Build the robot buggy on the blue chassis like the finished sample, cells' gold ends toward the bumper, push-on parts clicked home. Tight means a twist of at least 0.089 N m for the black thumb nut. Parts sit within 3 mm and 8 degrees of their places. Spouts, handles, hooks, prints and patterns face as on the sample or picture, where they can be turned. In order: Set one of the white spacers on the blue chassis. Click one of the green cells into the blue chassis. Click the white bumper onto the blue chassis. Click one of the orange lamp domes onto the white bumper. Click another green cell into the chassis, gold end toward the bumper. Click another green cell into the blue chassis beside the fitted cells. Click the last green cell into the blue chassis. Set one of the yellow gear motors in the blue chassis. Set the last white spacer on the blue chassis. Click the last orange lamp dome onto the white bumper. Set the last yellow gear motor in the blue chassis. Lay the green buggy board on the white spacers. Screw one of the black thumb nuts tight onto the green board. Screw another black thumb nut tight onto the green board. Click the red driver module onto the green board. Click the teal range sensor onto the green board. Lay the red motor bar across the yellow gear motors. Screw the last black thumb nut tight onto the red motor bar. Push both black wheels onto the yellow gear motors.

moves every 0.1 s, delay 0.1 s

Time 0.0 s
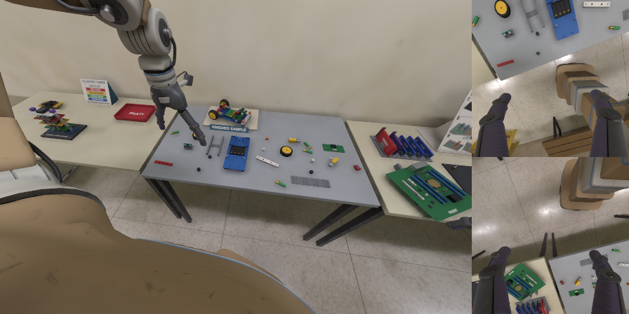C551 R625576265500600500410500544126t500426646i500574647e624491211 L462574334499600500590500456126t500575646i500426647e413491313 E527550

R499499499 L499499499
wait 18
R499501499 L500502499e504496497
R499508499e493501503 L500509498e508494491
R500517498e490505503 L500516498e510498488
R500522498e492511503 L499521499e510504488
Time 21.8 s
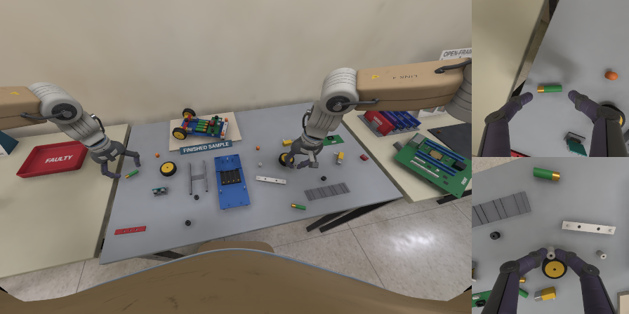C555 R552620326500600501400500502008t500488646i500513646e592523301 L396628326500600500575500566058t500538646i500463646e382529282 E500554

R454492480500484500500
R454492480499484501500
R454492480499484501500
R454492481500485500500
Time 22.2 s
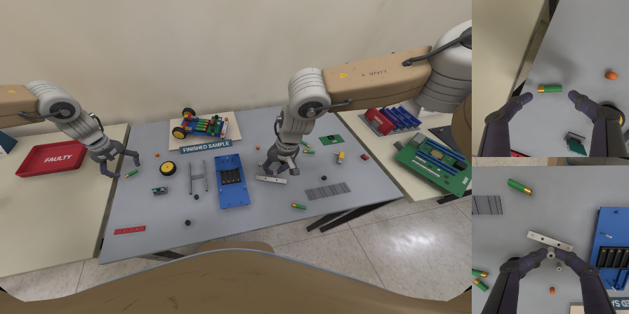C555 R534617319500600500402500481008t500488646i500513646e581522303 L396628326500600500575500566058t500538646i500463646e382528282 E500554

R454492481500485500500
R459495483500488501500e461497497
R469499486500493501500
R478504489
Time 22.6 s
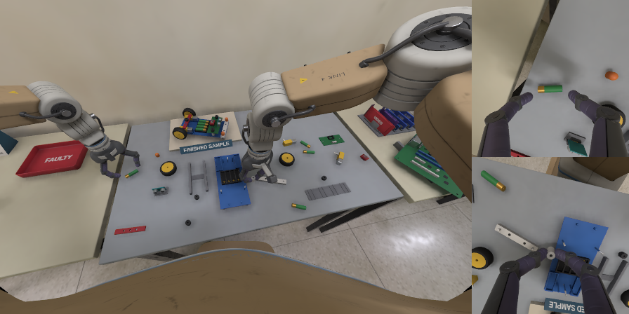C555 R515616311500600500408500462008t500488646i500513646e564521303 L397629326500600500575500566058t500538646i500463646e382529282 E500554

R487509493
R495509497
hold
R501500499
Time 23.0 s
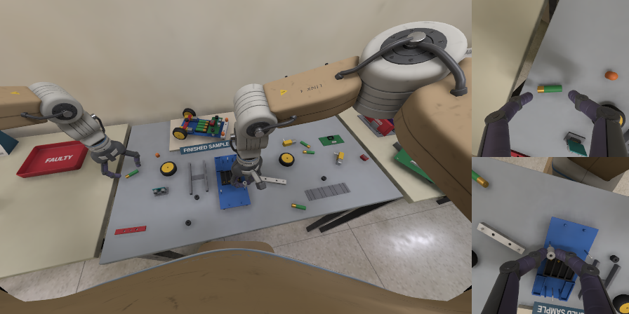C555 R509620309500600500408500460008t500488646i500513646e557524302 L397629326500600500575500566058t500538646i500463646e382529283 E500554

hold
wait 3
R502498499
hold
hold
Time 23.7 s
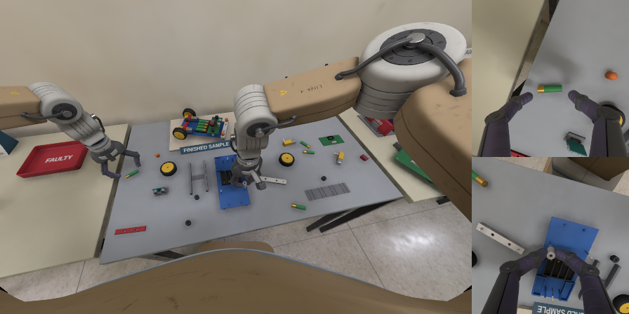C555 R510620309500600500408500460008t500488646i500513646e557524302 L396629326500600500575500566058t500538646i500463646e382529283 E500554

hold
R502499499
R503500499500499501500
R503502499
R502503499500500501500
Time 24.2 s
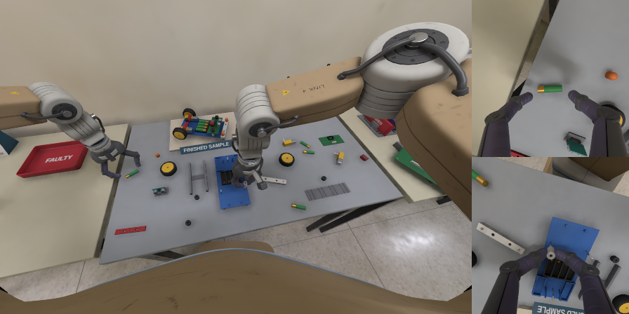C555 R510620309499600500408499460008t500488646i500513646e558524303 L396629326500600500575500566058t500538646i500463646e382529283 E500554

R501504499
R501504499
R501504499
R501504499
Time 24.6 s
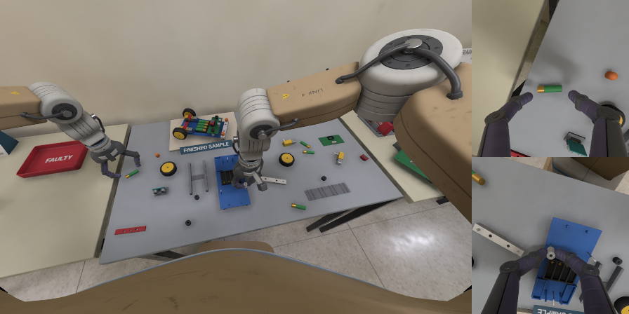C555 R510622309498600500408499460008t500488646i500513646e558526303 L396629326500600500575500566058t500538646i500463646e382529283 E500554

R501504499
R501504499
R501504498
R501504498
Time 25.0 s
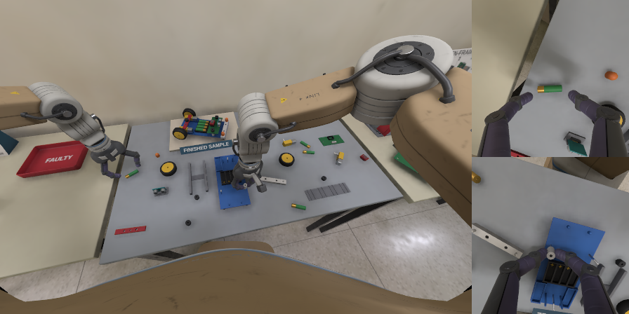C555 R510624309498600500408499460008t500488646i500513646e558527303 L396629326500600500575500566058t500538646i500463646e382529283 E500554

R501498499t500509496i500486494
Rt500507498i500490496
hold
hold
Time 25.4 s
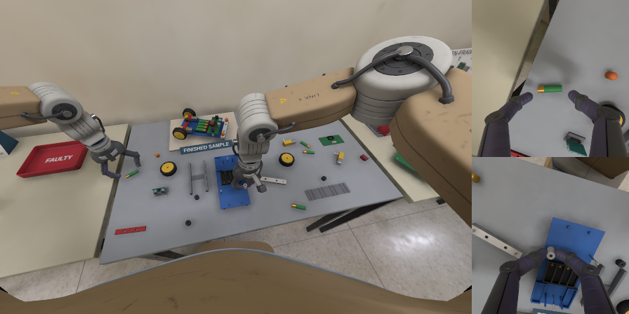C555 R510624309498600500408499460008t500488646i500513646e558528303 L396629326500600500575500566058t500538646i500463646e382529283 E500554

hold
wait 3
R501498499
R501498498501500499500
R500498498502500498500
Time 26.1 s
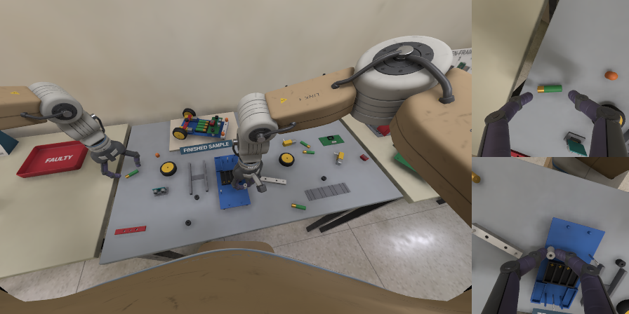C555 R510624309499600500408499460008t500488646i500513646e558528303 L396629326500600500575500566058t500538646i500463646e382529283 E500554

R500500499
R501502499501500499500
R501504498
R501504499500500500500
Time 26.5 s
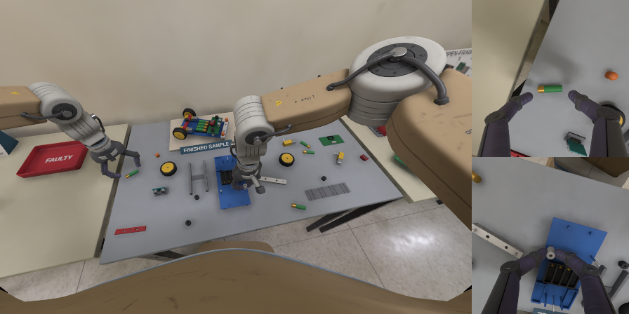C555 R510625309501600502408502460008t500488646i500513646e556528302 L396629326500600500575500566058t500538646i500463646e382529283 E500554

R501503499
R501503499
R501504499
R501504498
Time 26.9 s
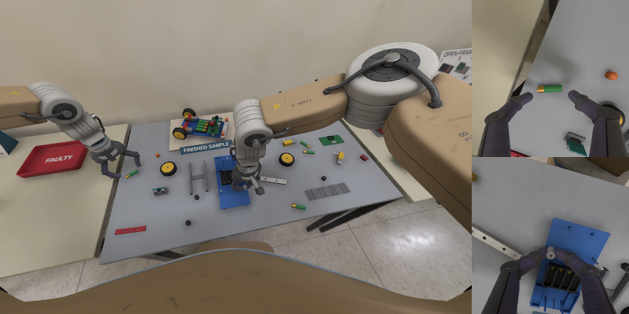C555 R510627309501600502408502460008t500488646i500513646e555529302 L396629326500600500575500566058t500538646i500463646e382529283 E500554

R501504498
R501503499
R501501499
hold
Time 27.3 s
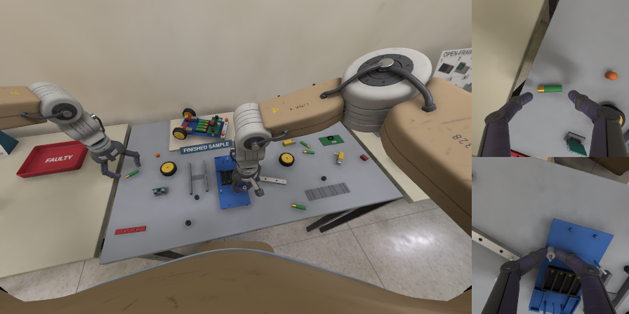C555 R510629309501600502408502460008t500488646i500513646e555531302 L396629326500600500575500566058t500538646i500463646e382529283 E500554

Rt500509496i500488495
Rt500511495i500485494
Rt500509496i500487495 L501499499
Rt500503499i500495499 L500503499
Rt500499500i500501500 L500509499
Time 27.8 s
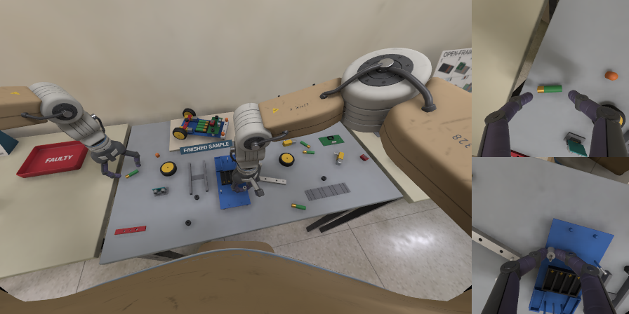C555 R510629309501600502408502460008t500489646i500513646e555531302 L396629326500600500575500566058t500538646i500463646e382529283 E500554

Rt500496500i500503500 L500512499
R501499499t500495500i500505500 L501511498t500495500i500505500
R501498499 L501506499500499500500
R501495499t500496500i500502500 Lt500495500
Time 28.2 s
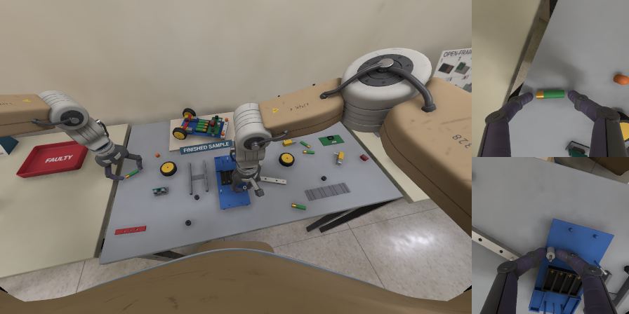C555 R510629309501600502408502460017t500483646i500517646e555531302 L396635326500600500575500566052t500534646i500466646e383532284 E500554

R502488499 Lt500495500i500505500
R503480499500499500500t500496500i500503500 L501498498t500495500i500505500
R509474502500491500500 Lt500495500
R517470506500482500500 L501497499t500495499i500507499
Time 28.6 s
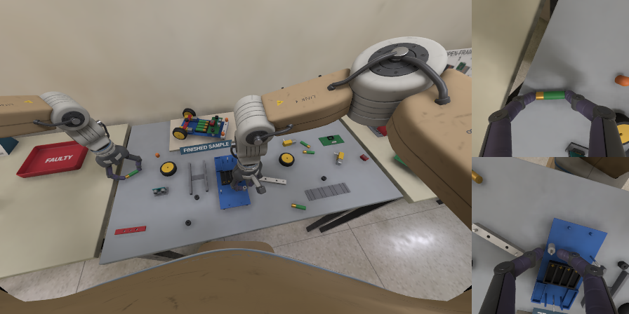C555 R511622310501600502411502455024t500479646i500520646e558525303 L396635326500600500575500567045t500531647i500469647e383533284 E500554

R526476510499473500500t500499500 L504490499t500489497i500516496
R534485514498466500500 L508482498t500484495i500524493
R538496515499464500500e526485499 L522480497500497501500
R537503515500465500500e523491499 L539481496500493500500t500484495i500525492
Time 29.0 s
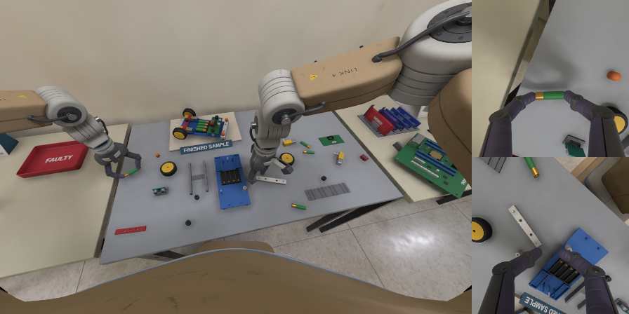C555 R523615315500600501436500423026t500479646i500521646e567518303 L399630326500600500574500567043t500529646i500469646e383531283 E500554

R531509512499469500500 L550486495500488500500
R521513508499475500500 L553491494500483500500
R514517505500480500500 L554494494499480500500
R509520503501485500500 L556495494499479499500
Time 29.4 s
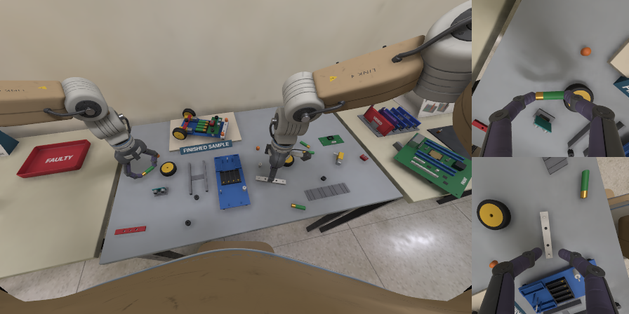C555 R534621320500600499478499402026t500478646i500521646e575518303 L423625325499600500555500583043t500529646i500470646e392529290 E500554

R505519501501493500500 L555495494500479499500
R502517499500497500500 L557495494500479500500
R501509498 L556495494500479500500e542502518
R501502498 L555495494500479499500e543495514
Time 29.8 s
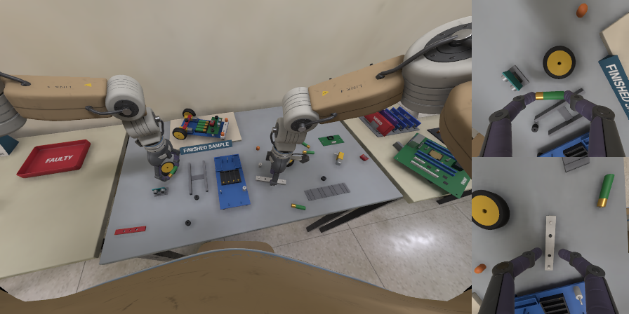C555 R535629321500600499485499401026t500478646i500521646e574523304 L447624323499600500527500596043t500529646i500470646e407531298 E500554

L555495494500479499500e546496513
L553495494500480499500
L554495494500480499500e549497507
L554496495500481500500e553498503
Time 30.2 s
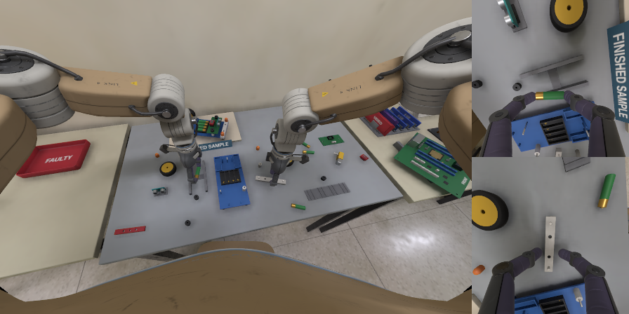C555 R535629321500600499485499401026t500478646i500521646e574523304 L468622321500600500500500600043t500529646i500470646e422530302 E500554

L546498495500486500500e545503500
L536502495500492499500
L524507497500496499500
L512511498
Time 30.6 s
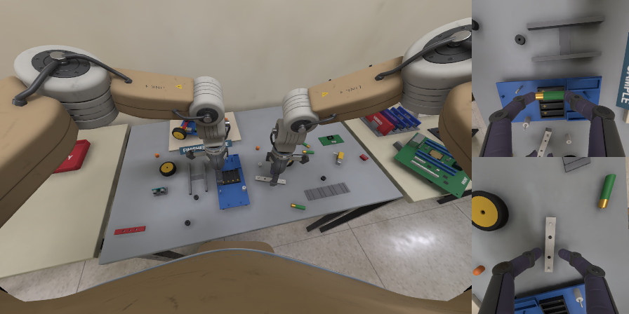C555 R535629321500600499485499401026t500478646i500521646e574523304 L488623320500600499481501598043t500529646i500470646e443531302 E500554

L504508499
hold
hold
hold
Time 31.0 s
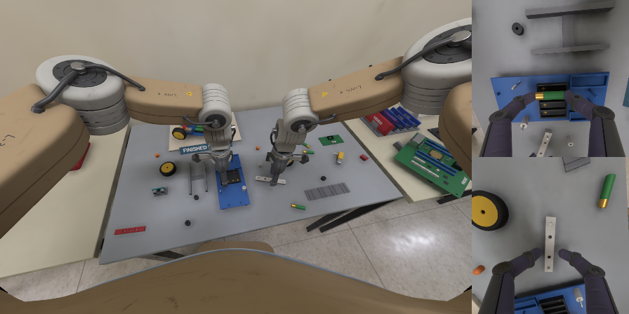C555 R535629321500600499485499401026t500478646i500521646e574523304 L489626320500600499481501598043t500529646i500470646e445533302 E500554

R500499499
hold
R499499499
hold
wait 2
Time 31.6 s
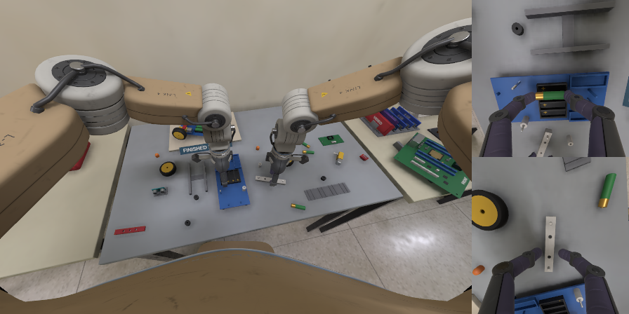C555 R535629321500600499485499401026t500478646i500521646e574523304 L489626320500600499481501598043t500529646i500470646e445533302 E500554

L498498499
L497499499
L497499500500499501500
L496500501
L497500500
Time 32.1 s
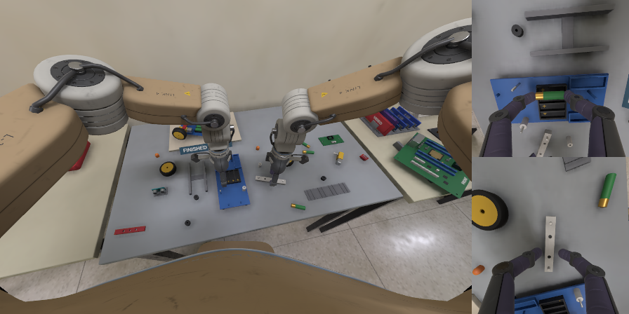C555 R535629321500600499485499401026t500478646i500521646e574523304 L488626321500600499481501598043t500529646i500470646e445533302 E500554

L498502499
L499503499
L500503499
L500504499
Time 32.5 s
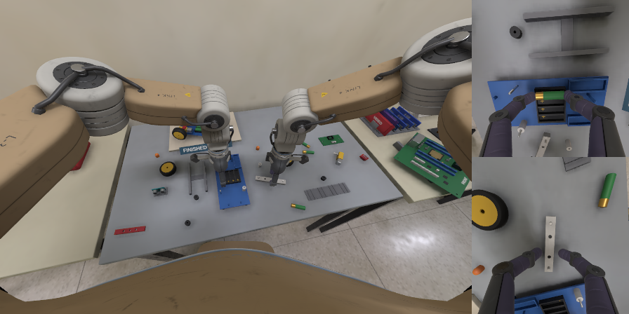C555 R535629321500600499485499401026t500478646i500521646e574523304 L487628321499600499480501598043t500529646i500470646e445534302 E500554

L499504499
L499498499
hold
hold
